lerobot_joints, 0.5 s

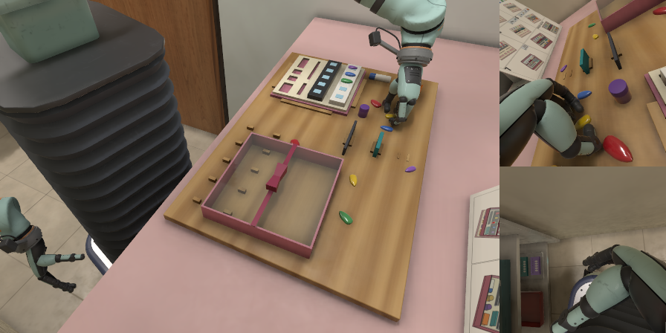R joints -28 13 -19 65 -143 1 -79, 135 -236 551, 67 57 -47, -5 -60 -80, 81, tips 13 -10 103, 18 89 104, 3 90 105. L joints 42 50 -40 37 134 -75 -53, 511 416 813, -13 -13 -98, -67 74 -1, 12, tips 14 -22 90, 14 -56 91, 6 -36 62. Torso joints 312. Base. Camera 661 -176 1255, -47 48 -74, 74 68 -2
{"right_j1.pos": -27.8, "right_j2.pos": 12.6, "right_j3.pos": -18.9, "right_j4.pos": 64.9, "right_j5.pos": -143.2, "right_j6.pos": 1.3, "right_j7.pos": -78.7, "right_grip.pos": 100, "right_thumb_x.pos": 12.7, "right_thumb_y.pos": -10.5, "right_thumb_z.pos": 103.3, "right_index_x.pos": 17.8, "right_index_y.pos": 89.1, "right_index_z.pos": 104.2, "right_middle_x.pos": 3.4, "right_middle_y.pos": 89.7, "right_middle_z.pos": 105.3, "left_j1.pos": 42.0, "left_j2.pos": 50.1, "left_j3.pos": -40.3, "left_j4.pos": 37.1, "left_j5.pos": 133.8, "left_j6.pos": -75.1, "left_j7.pos": -53.1, "left_grip.pos": 15, "left_thumb_x.pos": 14.5, "left_thumb_y.pos": -22.0, "left_thumb_z.pos": 90.0, "left_index_x.pos": 14.5, "left_index_y.pos": -56.4, "left_index_z.pos": 91.4, "left_middle_x.pos": 5.6, "left_middle_y.pos": -36.4, "left_middle_z.pos": 62.4, "t1.pos": 312.1, "forward.pos": 0.0, "left.pos": 0.0, "turn_left.pos": 0.0}

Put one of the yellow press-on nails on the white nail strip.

{"right_j1.pos": -27.9, "right_j2.pos": 12.6, "right_j3.pos": -18.8, "right_j4.pos": 65.0, "right_j5.pos": -143.3, "right_j6.pos": 1.5, "right_j7.pos": -78.8, "right_grip.pos": 100, "right_thumb_x.pos": 12.6, "right_thumb_y.pos": -10.3, "right_thumb_z.pos": 103.3, "right_index_x.pos": 17.8, "right_index_y.pos": 89.0, "right_index_z.pos": 104.3, "right_middle_x.pos": 3.4, "right_middle_y.pos": 89.6, "right_middle_z.pos": 105.3, "left_j1.pos": 42.0, "left_j2.pos": 49.8, "left_j3.pos": -40.4, "left_j4.pos": 36.5, "left_j5.pos": 133.8, "left_j6.pos": -75.3, "left_j7.pos": -53.4, "left_grip.pos": 3, "left_thumb_x.pos": 14.6, "left_thumb_y.pos": -27.1, "left_thumb_z.pos": 90.3, "left_index_x.pos": 15.9, "left_index_y.pos": -46.8, "left_index_z.pos": 91.7, "left_middle_x.pos": 5.6, "left_middle_y.pos": -36.4, "left_middle_z.pos": 62.5, "t1.pos": 312.0, "forward.pos": 0.0, "left.pos": 0.0, "turn_left.pos": 0.0}
